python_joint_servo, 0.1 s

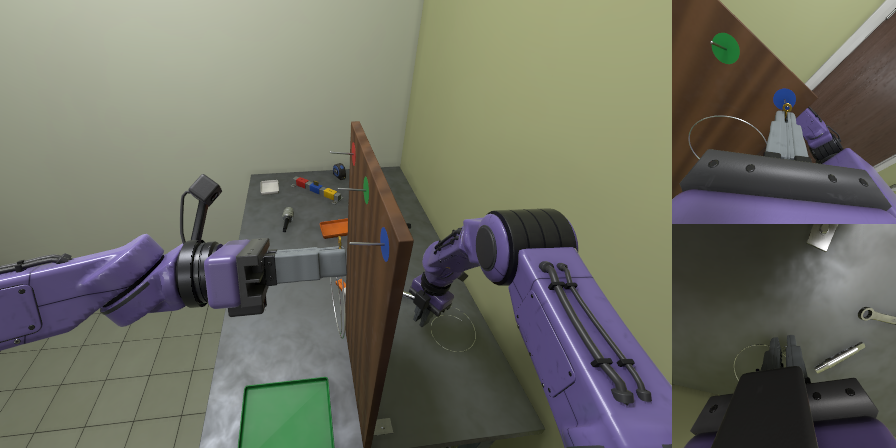R joints 105 15 -7 68 24 -46 -125, 552 -380 60, -3 9 -100, 93 36 1, 11. L joints 125 42 66 121 53 -35 106, 366 -88 539, -16 -99 0, -84 14 52, 2. Torso joints 819. Base. Camera 133 -23 787, 75 -21 -63, -27 -96 0
right.servo_j([1.835, 0.259, -0.125, 1.190, 0.422, -0.811, -2.179])
right.gripper.move(0.011)
left.servo_j([2.185, 0.735, 1.145, 2.118, 0.925, -0.611, 1.846])
left.gripper.move(0.002)
torso.move(0.819)
base.move(0.000, 0.000, 0.000)

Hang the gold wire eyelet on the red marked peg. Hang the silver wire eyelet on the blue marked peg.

right.servo_j([2.001, 0.326, -0.112, 1.234, 0.454, -1.009, -2.124])
right.gripper.move(0.000)
left.servo_j([2.179, 0.683, 1.093, 1.940, 0.892, -0.771, 1.971])
left.gripper.move(0.000)
